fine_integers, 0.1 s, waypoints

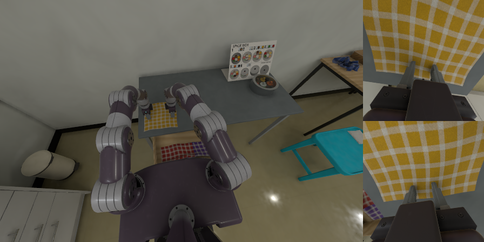R 564 -36 814, 0 0 -100, 100 1 0, 41. L 577 144 813, 0 0 -100, -100 -1 0, 41. Base. Head -10 58. Camera 9 -11 1586, 52 -9 -85, -17 -99 0
56381,-3604,81352,-22103,-22283,-46,4082,57663,14443,81340,-22250,22114,35,4133,0,0,0,-1734,10124

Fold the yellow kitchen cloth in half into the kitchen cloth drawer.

56437,-3651,81175,-22148,-22273,-251,3482,57653,14484,80942,-22289,22134,-65,3433,4,96,0,-1734,10120
